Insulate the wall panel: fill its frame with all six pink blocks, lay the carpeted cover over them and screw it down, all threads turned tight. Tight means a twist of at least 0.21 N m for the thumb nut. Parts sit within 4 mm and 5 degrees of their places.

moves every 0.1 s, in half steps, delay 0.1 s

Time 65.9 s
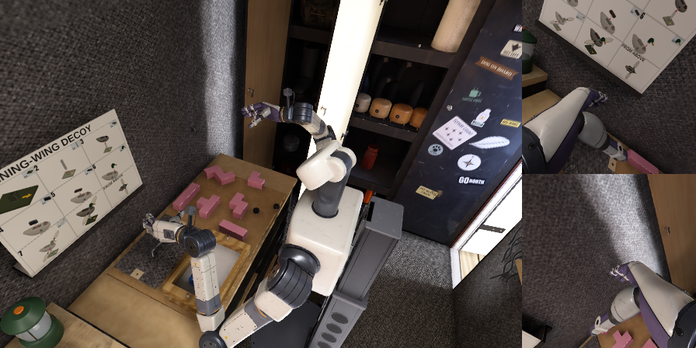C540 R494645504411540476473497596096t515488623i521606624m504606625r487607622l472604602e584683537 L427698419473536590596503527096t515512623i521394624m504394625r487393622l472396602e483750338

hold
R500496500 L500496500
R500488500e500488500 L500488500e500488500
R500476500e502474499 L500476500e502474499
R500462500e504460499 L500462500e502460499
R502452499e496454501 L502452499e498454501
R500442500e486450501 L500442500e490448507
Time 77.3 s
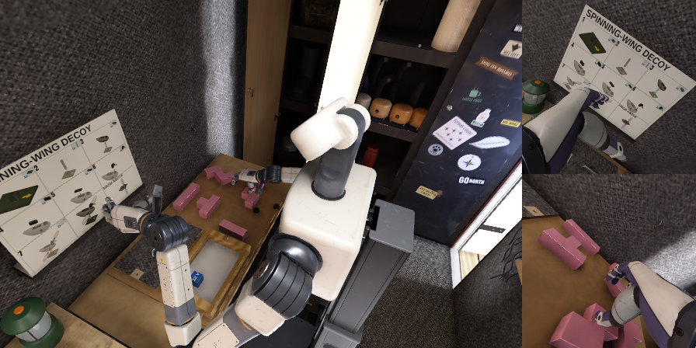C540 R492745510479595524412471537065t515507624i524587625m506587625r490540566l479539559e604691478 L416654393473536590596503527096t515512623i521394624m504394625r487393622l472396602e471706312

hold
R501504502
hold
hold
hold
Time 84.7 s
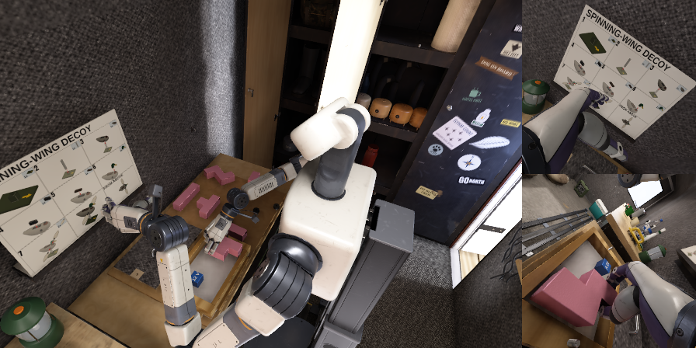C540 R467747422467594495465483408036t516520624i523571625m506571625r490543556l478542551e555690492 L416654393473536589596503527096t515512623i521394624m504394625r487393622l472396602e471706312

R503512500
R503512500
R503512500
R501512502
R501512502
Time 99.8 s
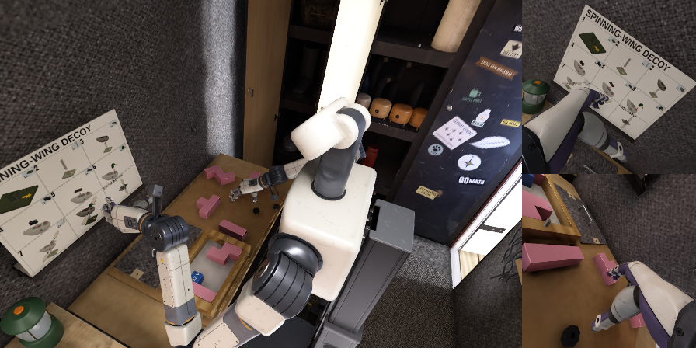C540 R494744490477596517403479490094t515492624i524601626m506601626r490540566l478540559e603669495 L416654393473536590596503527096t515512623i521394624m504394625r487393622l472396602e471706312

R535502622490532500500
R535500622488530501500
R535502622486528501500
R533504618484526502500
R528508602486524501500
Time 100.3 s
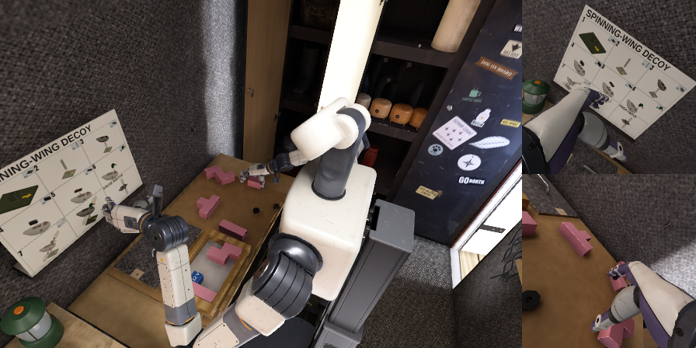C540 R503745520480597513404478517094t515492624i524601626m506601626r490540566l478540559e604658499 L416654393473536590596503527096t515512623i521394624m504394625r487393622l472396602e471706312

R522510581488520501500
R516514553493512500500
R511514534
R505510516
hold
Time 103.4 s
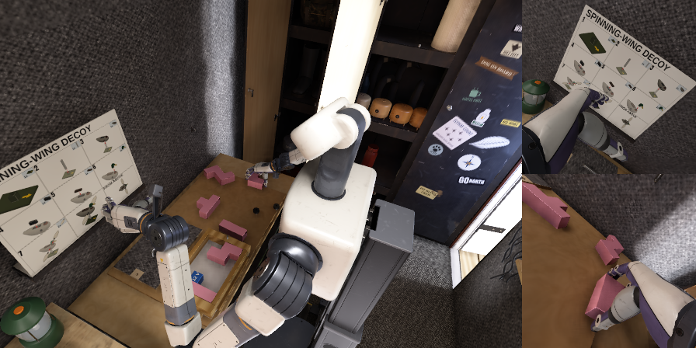C540 R508758538481598507407479531092t515493624i524600626m506600626r490540566l478540559e594659503 L416654393473536590596503527096t515512623i521394624m504394625r487393622l472396602e471706312

Rt500504500i500496500m500495500
Rt500504500i500496500m500495500
Rt500502500i500499500m500495500
R498498497t500503500m500499500
R497496492t500509501i500498500m500497500r500500498l501500499
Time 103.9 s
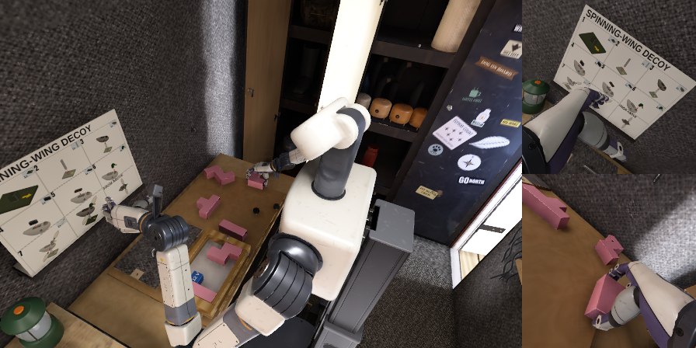C540 R509758538480598506407479532082t515497624i524595626m506594625r490540566l478540559e593659503 L416654393473536590596503527096t515512623i521394624m504394625r487393622l472396602e471706312

R493496485t500516502i499494501m500494500r500500497l501500497
R494498482t500517501i499493501m500492500r500500497
R495502484t500517501i499492501m500491500r500500497l501500497
R497504490r500500497
R498504494r500500497l500500498
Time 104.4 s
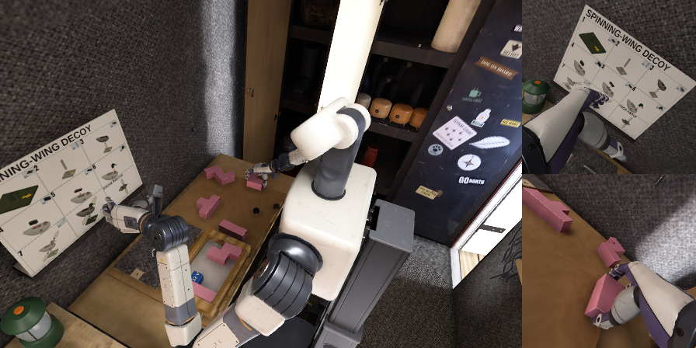C540 R507758535480598506407479532079t515500625i523595626m506594625r490540562l479540556e595660502 L416654393473536590596503527096t515512623i521394624m504394625r487393622l472396602e471706312

Ri500492501r500500497l500500498
hold
Rr500501497l500501498
hold
Rt500508501i500496501m500495500r500500499l500500499
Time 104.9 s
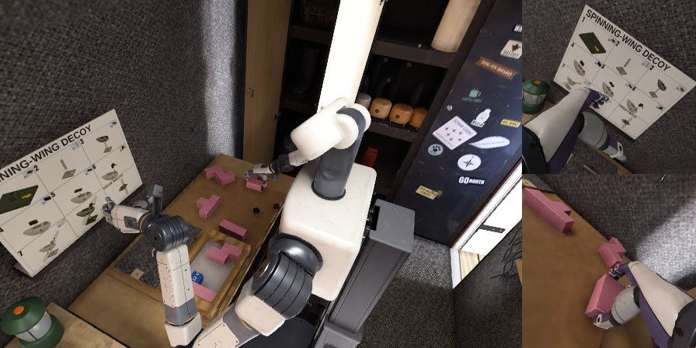C540 R507758534480598506407479532079t515500625i524594626m506594625r490540558l479540553e595661502 L416654393473536590596503527096t515512623i521394624m504394625r487393622l472396602e471706312

R500498500t501500500i499500500m500499500r500499502l500499501
Rt500498500i500502500m500502500
R500496500t500497500i500504500m500505500r500500501
R500486500t500492499i500506500m500510500r500500502l500500502
R500464500i500505500
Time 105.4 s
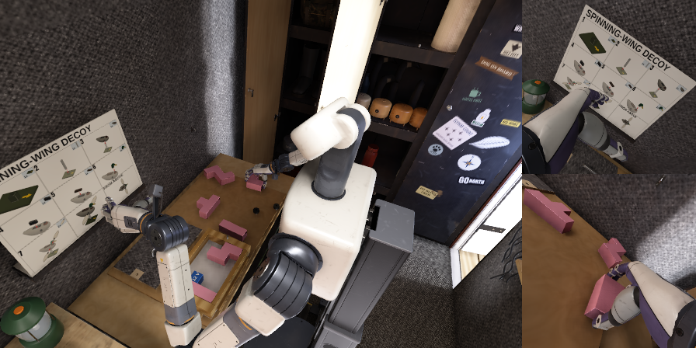C540 R507757534480598506407479532087t515496625i524598626m506598626r491540559l478540554e595661502 L416654393473536590596503527096t515512623i521394624m504394625r487393622l472396602e471706312

R496454498500504500500i500504499r500500502
R495458496501512502500r500500502l500500502
R495470496501522502500
R497476502501530502500i500503499r500500502
R489478506501536502500r500500502l501500502
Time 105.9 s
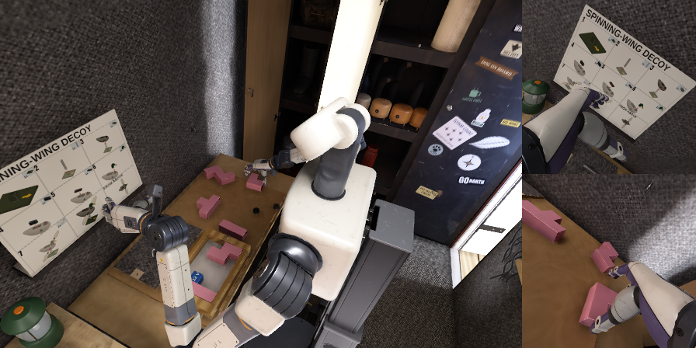C540 R506749533480598508411479540096t515490624i524601626m506605626r491540562l478540557e601660499 L416654393473536590596503527096t515512623i521394624m504394625r487393622l472396602e471706312

R482484506501542502500
R476490505501542504500r500500502l500500502
R472494506501544504500
R472498506501542504500
R471500505499542506500r499501501
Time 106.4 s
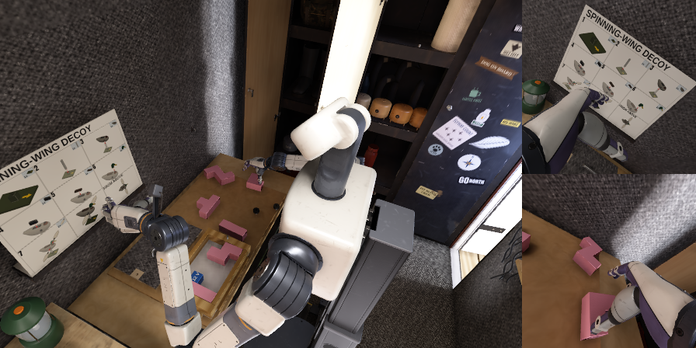C540 R502746535482597515430477568096t515489624i524603625m506605626r491540565l478539559e604684485 L416654393473536589596503528096t515512623i521394624m504394625r487393622l472396602e471706312

R472500504499542506500
R471500505500542507500
R471500505500542507500e436562456
R474502505499542508500
R474500505499542508500
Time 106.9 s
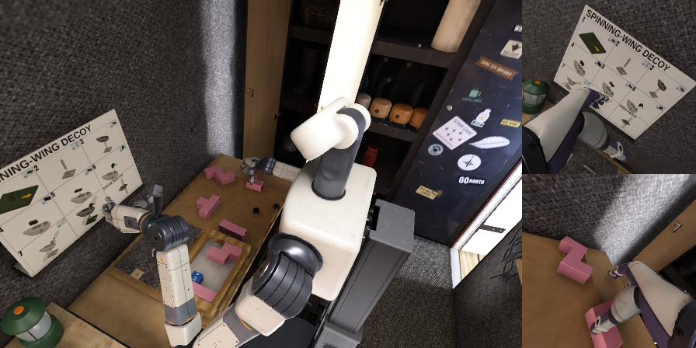C540 R495746536483596521459474588096t515489624i524603625m506605626r490540566l478540559e592703472 L416654393473536589596503528096t515512623i521394624m504394625r487393622l472396602e471706312

R474502505498542507500
R471500505498540507500
R471500505497540510500
R471500505497542510500
R474500505497542510500
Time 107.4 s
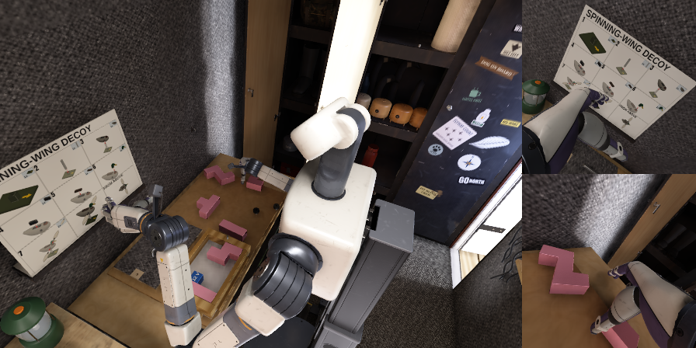C540 R488746538483596524493474596096t515489624i524603625m506605626r490540566l478540559e574712463 L416654393473536589596503528096t515512623i521394624m504394625r487393622l472396602e471706312

R474500505499542508500
R474500505499540508500e426502486
R471500505500540510500e426498489
R472500506499540511500e425494492
R472502504499542511500e423490491
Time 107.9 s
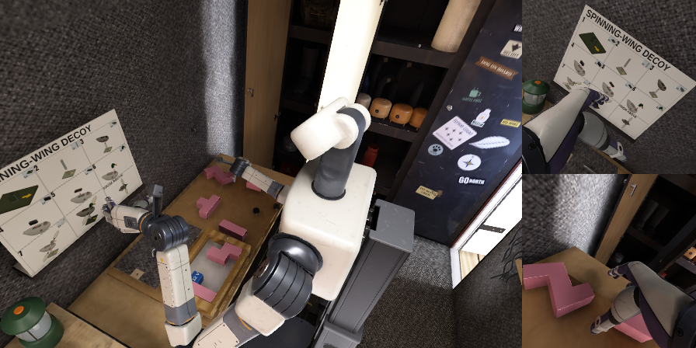C540 R482746539485595528528477593096t515489624i524603625m506605626r490540566l478540559e555715459 L416654393473536589596503528096t515512623i521394624m504394625r487393622l472396602e471706312

R474502505499542511500e425484497
R472502504500542510500e429478506
R474502505500540510500e433474511
R471502505500540510500e437470520
R471504505499540511500e439466522
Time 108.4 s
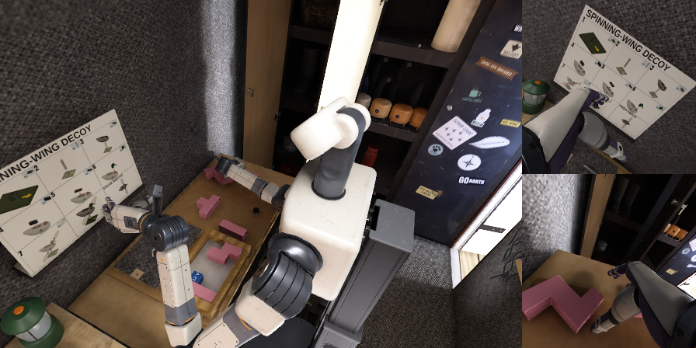C540 R475746541487593533560481577096t515489624i524603625m506605626r490540566l478540559e538711458 L416654393473536589596503528096t515512623i521394624m504394625r487393622l472396602e472706312

R474506505501540512500e436462519
R476506505500536510500
R481506502500530507500
R484506502499520506500
R486510501500510503500
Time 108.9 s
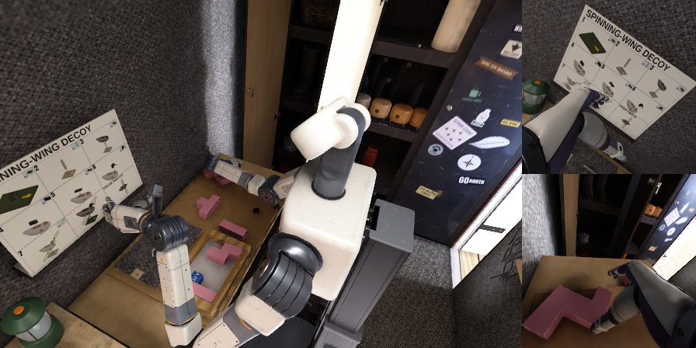C540 R470747542489592537582487556096t515489624i524603625m506605626r490540566l478540559e523702462 L416654393473536589596503528096t515512623i521394624m504394625r487393622l472396602e472706312

R490510503
R494506502
hold
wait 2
R500504500
R501508502
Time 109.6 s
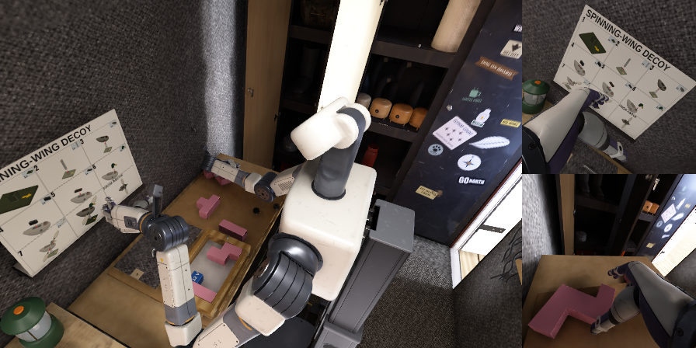C540 R468749542490592537583488554096t515489624i524603625m506605626r490540566l478540559e519699463 L416654393473536590596503527096t515512623i521394624m504394625r487393622l472396602e472706312

R501512502501500502500
R500512500
R500514500
R500514500
R500512500
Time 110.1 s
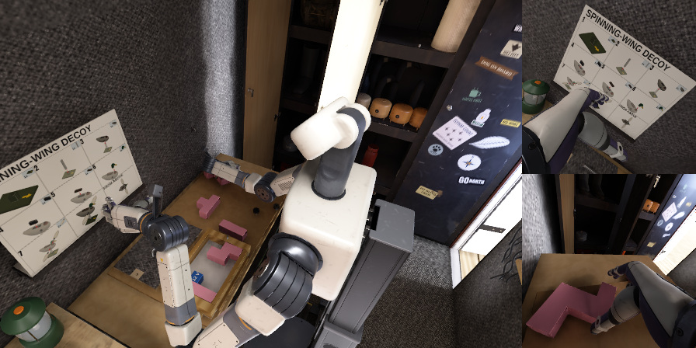C540 R468751542489592538583488554096t515489624i524603625m506605626r490540566l478540559e519699463 L416654393473536589596503527096t515512623i521394624m504394625r487393622l472396602e472706312

R500512500
R500512500
R500512500
R498512501
R500514500500502500500
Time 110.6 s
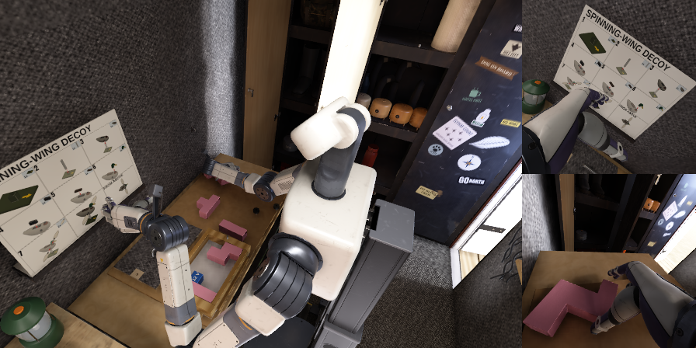C540 R468755542489592538583488554096t515489624i524603625m506605626r490540566l478540559e519698463 L416654393473536589596503527096t515512623i521394624m504394625r487393622l472396602e472706312

R500512500
R500512500
R500510500
R500508500
hold
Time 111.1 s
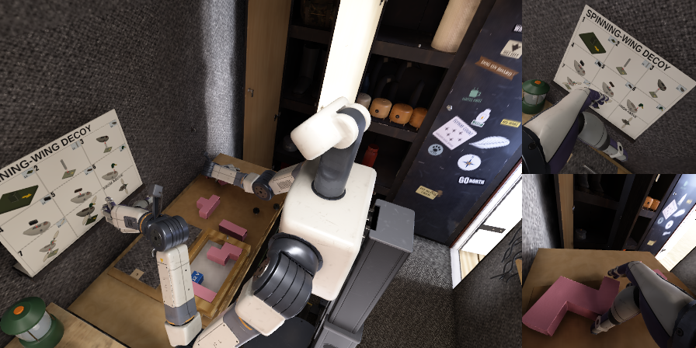C540 R468758542489592538584488553096t515489624i524603625m506605626r490540566l478540559e517697464 L416654393473536589596503527096t515512623i521394624m504394625r487393622l472396602e472706312

hold
hold
Rt500507501i500497500m500496500
Ri500497500
Rt500506501m500496500
Rt500504500m500495500
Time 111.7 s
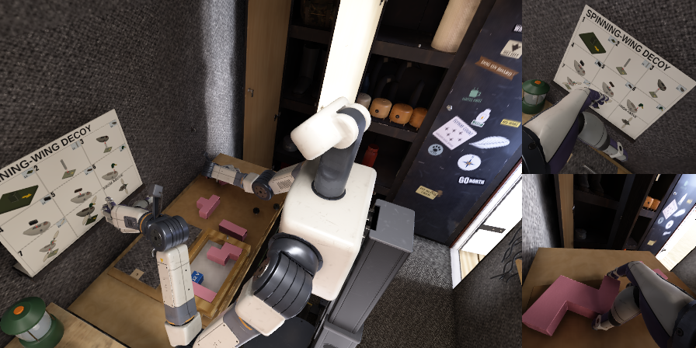C540 R468758542489592538584488553088t515496625i523597627m506601625r490540566l478540559e517697464 L416654393473536590596503527096t515512623i521394624m504394625r487393622l472396602e472706312

Rt500504500i500505499
Rt500498500i500508498m500495500
Rm500495500
Rm500495500
Rm500495500
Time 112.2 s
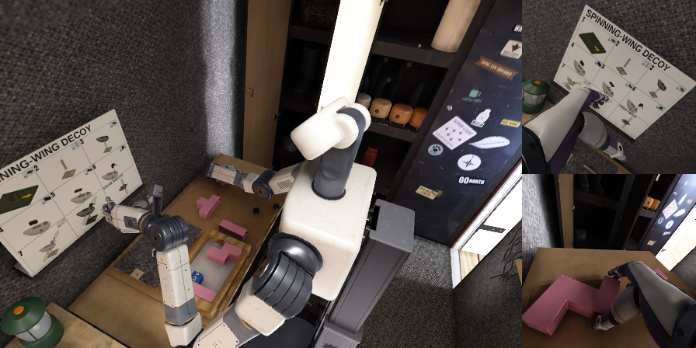C540 R468758542489592538584488553089t515495625i523603625m506594625r490540566l478540559e517697464 L416654393473536590596503527096t515512623i521394624m504394625r487393622l472396602e472706312

Rt500499500m500495500
Rm500499500
Rt500507501i500497501m500498500r500500499
R499502498498498501500t500515502i500494502m500496500r500500497l501500498
Rt500518502i500492502m500493499
Rt500513501m500491499r500500497l501501497
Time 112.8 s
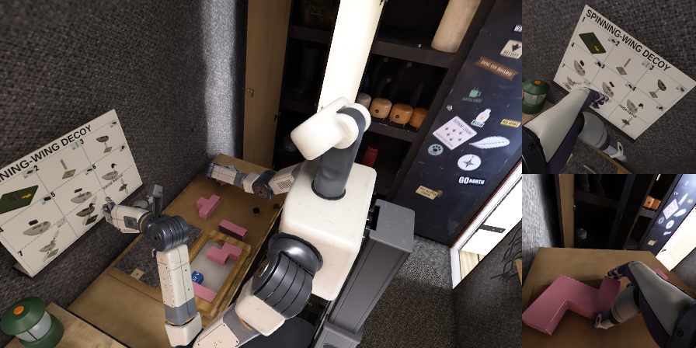C540 R468758542489592537583488554082t515498625i523600626m506592626r490540564l479540558e517697464 L416654393473536590596503527096t515512623i521394624m504394625r487393622l472396602e472706312

Ri500497501m500489499r500500497
Ri500498501m500487499l501500498
Rt499512501r500500497l500500498
R500496500m500488499l500500498
R500480500500502500500
R500456500500500500500m500489499r500501497l500501498
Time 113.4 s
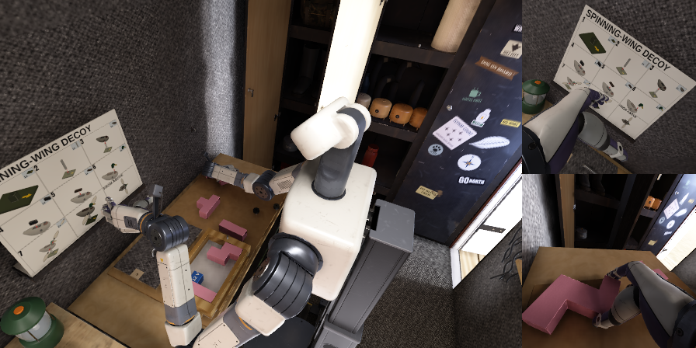C540 R468758542489592537583488554080t515499625i523596627m506592625r490540560l479540554e518697463 L416654393473536590596503527096t515512623i521394624m504394625r487393622l472396602e472706312

R502428496502492499500
R502412486502480499500
R503418465500470500500e564550481
R503438442500462500500r500501499l500501499e580550486
R503466422500458500500e587550481
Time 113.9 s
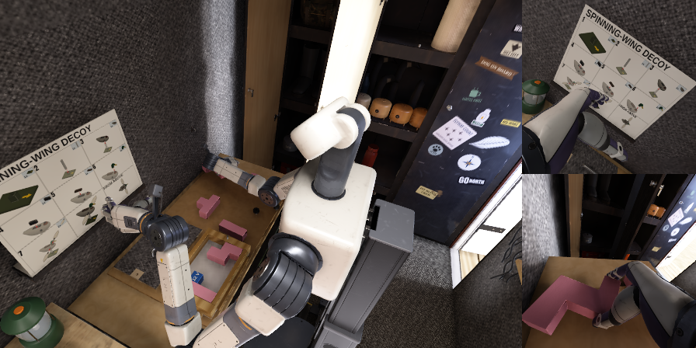C540 R468742539485592536577488562080t515499625i523596627m506592625r490541557l478541552e525704461 L416654393473536590596503527096t515512623i521394624m504394625r487393622l472396602e471706312

R500484412500456500500e582544472
R502498408500456500500r500502499e577540466
R499500407500456500500
R502502410500458500500
R501500409500458500500
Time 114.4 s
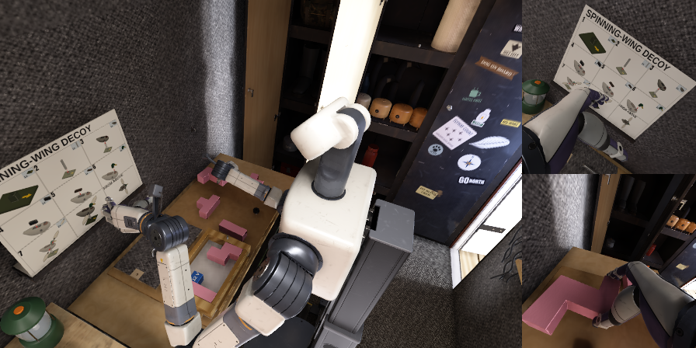C540 R468737519474592529550488585080t515499625i523596627m506592625r490543556l478542551e545714454 L416654393473536590596503527096t515512623i521394624m504394625r487393622l472396602e471706312

R502500410500458500500
R500500412498456501500e566512487
R500502412498456501500e561510484
R499502410500456500500e557508479
R500500412500458500500
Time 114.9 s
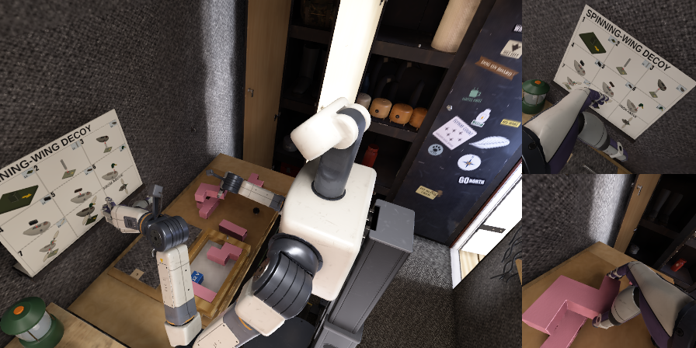C540 R468738496465592517517488598080t515499625i523596627m506592625r490543556l478542551e560718449 L416654393473536590596503527096t515512623i521394624m504394625r487393622l472396602e471706312

R500500412500458500500
R502500410500458500500
R502500410498458501500
R500500412498458501500e542494508
R499500410500456500500e537492515
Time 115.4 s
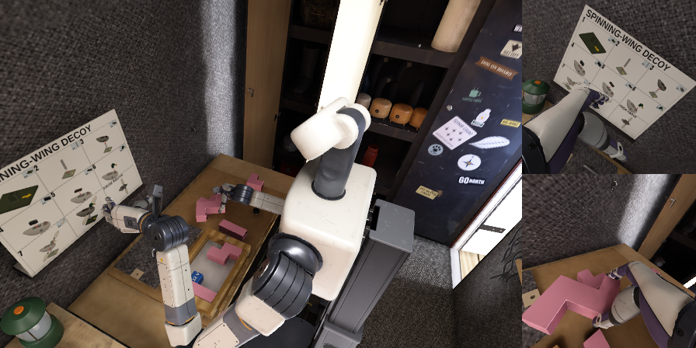C540 R468737474461592505482488598080t515499625i523596627m506592625r490543556l478542551e572719446 L416654393473536590596503527096t515512623i521394624m504394625r487393622l472396602e471706312

R499500410500456500500e531492517
R499500410500456500500
R499500413497458500500
R497500411500458500500
R497500411500458500500
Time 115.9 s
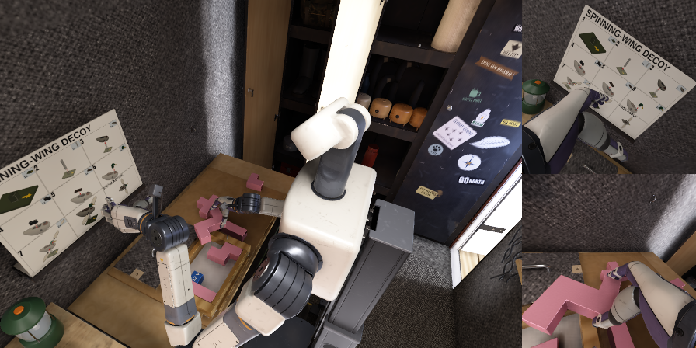C540 R468737452462592490449488585080t515499625i523596627m506592625r490543556l478542551e579717449 L416654393473536590596503527096t515512623i521394624m504394625r487393622l472396602e471706312

R499502410500456500500e504492522
R499502410497456500500e498492524
R499504410497456500500e493494523
R497510411498458501500e488496517
R498516416500460500500
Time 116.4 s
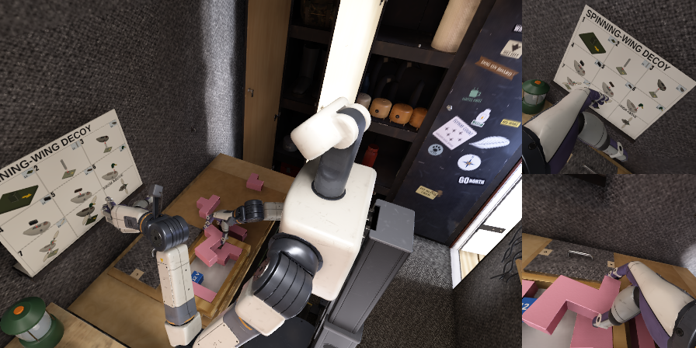C540 R468738430468592477422488561080t515499625i523596627m506592625r490543556l478542551e579716452 L416654393473536590596503527096t515512623i521394624m504394625r487393622l472396602e471706312

R500524427500468500500
R499528443500480500500
R500528460
R500522474
R500512487498500501500
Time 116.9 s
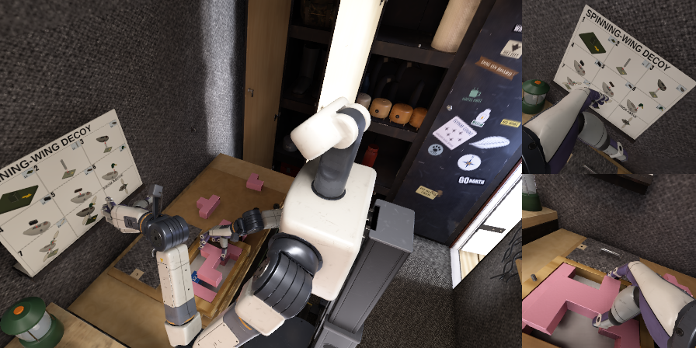C540 R467743413474592471410488542080t515499625i523596627m506592625r490543556l478542551e577716452 L416654393473536589596503528096t515512623i521394624m504394625r487393622l472396602e471706312

hold
hold
hold
hold
R500502500500498500500
R500504500500496503500
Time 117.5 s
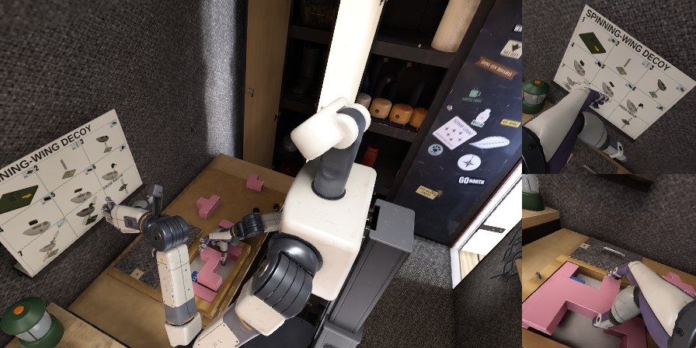C540 R467745412474592471410488542080t515499625i523596627m506592625r490543556l478542551e577717451 L416654393473536590596503527096t515512623i521394624m504394625r487393622l472396602e471706312

R498508501498494504500
R500512500498494504500
R500514500
R500514500
R500512500500502500500
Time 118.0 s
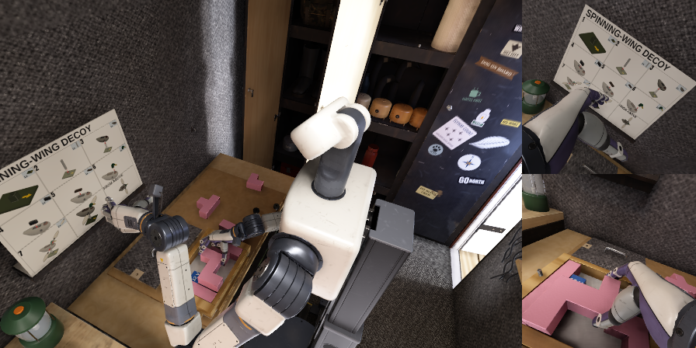C540 R467747412473591469409486539080t515499625i523596627m506592625r490543556l478542551e578716453 L416654393473536589596503527096t515512623i521394624m504394625r487393622l472396602e471706312

R500512500
R502512499
R502512499
R502512499
R500512500
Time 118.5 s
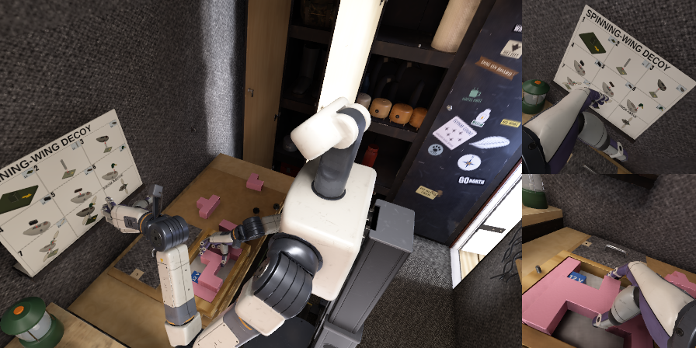C540 R467750411472591469409486540080t515499625i523596627m506592625r490543556l478542551e579716451 L416654393473536590596503527096t515512623i521394624m504394625r487393622l472396602e471706312

R500512500500502500500
R500512500
R500512500
R498512501
R500512500
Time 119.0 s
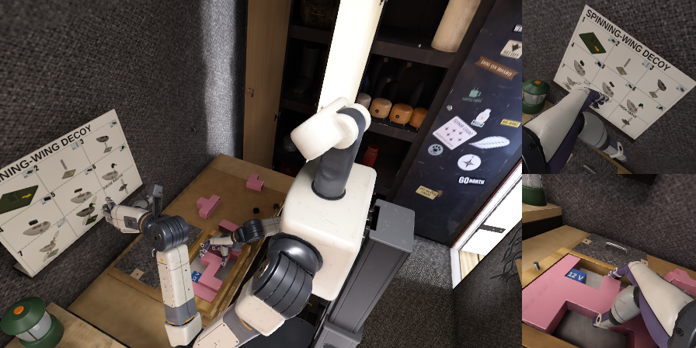C540 R467753411472591469410486541080t515499625i523596627m506592625r490543556l478542551e580717450 L416654393473536590596503527096t515512623i521394624m504394625r487393622l472396602e471706312

R500512500
R500512500
R500512500
R500512500
hold
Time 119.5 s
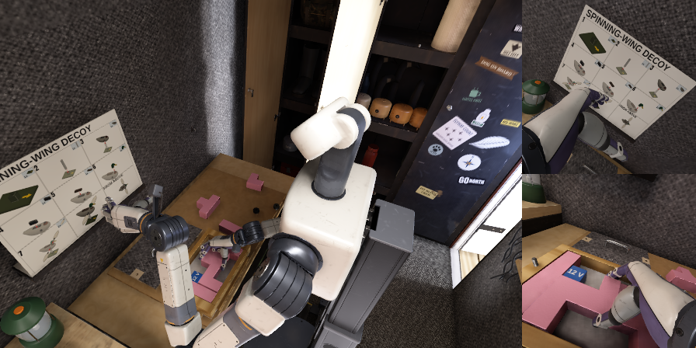C540 R467756411472591469410486541080t515499625i523596627m506592625r490543556l478542551e580717449 L416654393473536590596503527096t515512623i521394624m504394625r487393622l472396602e471706312

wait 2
Rt500508501i500500499m500494500
Rt500501500m500499500
R500498500t500498500i500502500m500502500
R500494500
R500484500
R500474500i500499500e495498514
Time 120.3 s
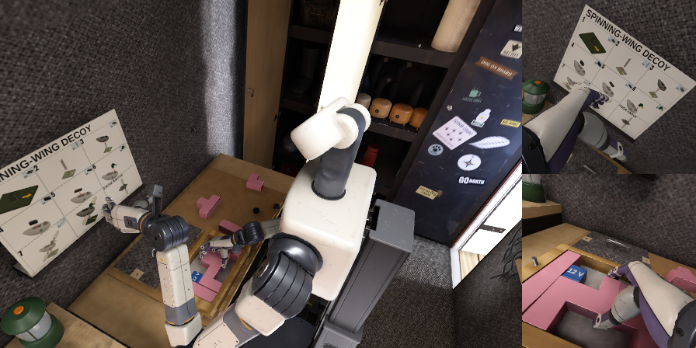C540 R467756411472591469410486541084t515496625i523597627m506594625r490543556l478542551e580717449 L416654393473536590596503527096t515512623i521394624m504394625r487393622l472396602e471706312

R500458500i500496501
R500450500i500495501
R500464500
R500484500t500499500i500502499m500507500r500499502l500500502
Rt500498500i500506498r500498506l501498504
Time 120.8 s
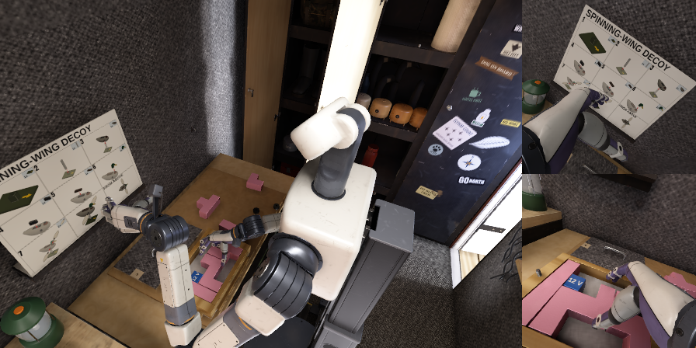C540 R468747412472591470410486541082t515496625i523592628m506594625r490543556l478542551e579716452 L416654393473536590596503527096t515512623i521394624m504394625r487393622l472396602e471706312

R500500500t500498499i500507498r500498504l501497506
Ri500505499r500498506l500499503
R500496500503496500500t500510499i500492499m500488500r500499506l500499505
R500484500507490502500t500511500m500488500
R502472506515480503500t500512500i500491499m500488500
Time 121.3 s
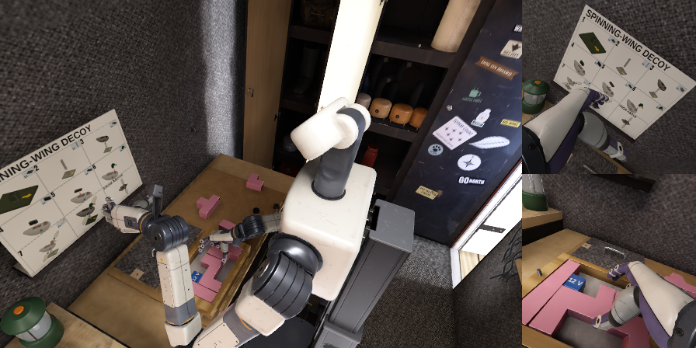C540 R468747412472591470409485539078t515500624i523593626m506594625r490540565l478540558e579716452 L416654393473536590596503527096t515512623i521394624m504394625r487393622l472396602e471706312

R503466518521474504500t500511500i500490500m500489500
R505470529524468505500t500504500i500498500m500498500l501500499
R509480538524466505500t500503500i500496500m500496500l501500500
R511490544521464504500t500502500
R511496547521464504500t500508499i500495500m500494499r500500498l500500498
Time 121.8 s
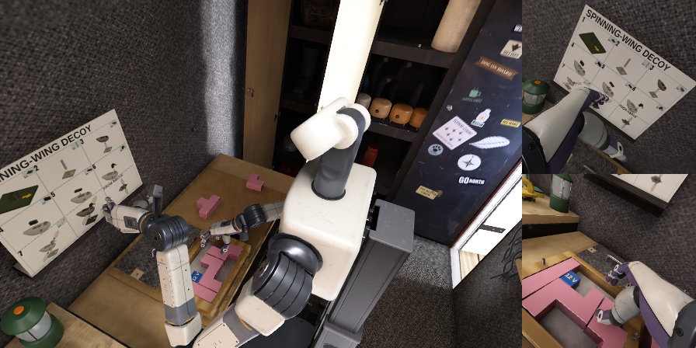C540 R469741418475595480404477513057t515511625i523584625m506583625r490540566l479539560e576711466 L416654393473536590596503527096t515512623i521394624m504394625r487393622l472396602e471706312

R511500547520462503500t500501500i500499500m500499500r499500500l500500499
R511500547520462503500t500507500i500495500m500496500r500500499l500500499
R511500547518462501500t500498500i500499500m500501500r500500501l500500501
R509500548517462499500m500501500
R509500548517460499500
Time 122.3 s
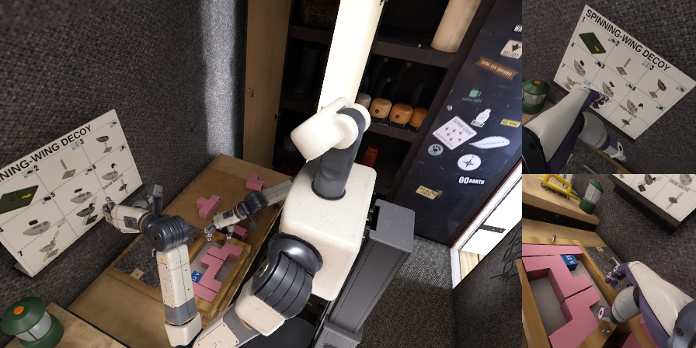C540 R472740429478597489405476479048t515516624i523579625m506579625r490540566l479539559e574697486 L416654393473536590596503528096t515512623i521394624m504394625r487393622l472396602e471706312

R512500549514460499500
R512500549513460497500
R509502548512460496500
R509504548512460493500
R509506548511460491500
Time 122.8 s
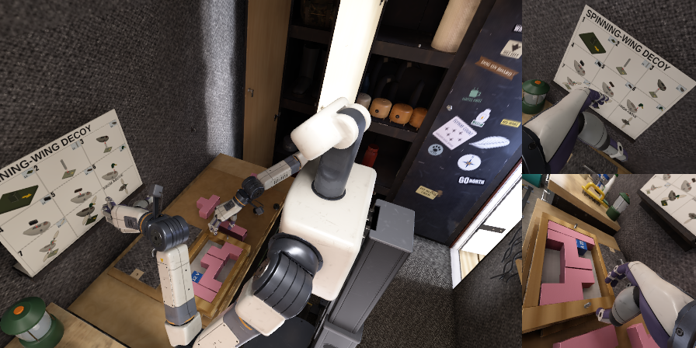C540 R474741441482598494418482446051t515513624i523580625m506580625r490540566l479539559e569678501 L416654393473536589596503528096t515512623i521394624m504394625r487393622l472396602e471706312

R509510548510460490500
R508514547510460490500
R509520541509460488500
R508524540506460485500
R507526532505464486500
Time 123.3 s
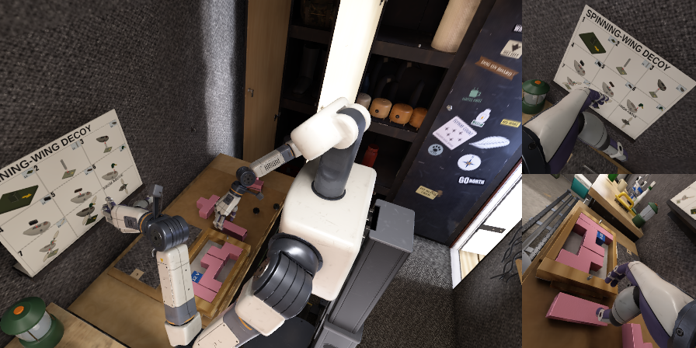C540 R477744453492600499439494421051t515513624i523580625m506580625r490540566l479539559e563667506 L416654393473536589596503528096t515512623i521394624m504394625r487393622l472396602e471706312

R505524524503470488500
R503522518501478492500
R503520513501488494500
R503516510
hold
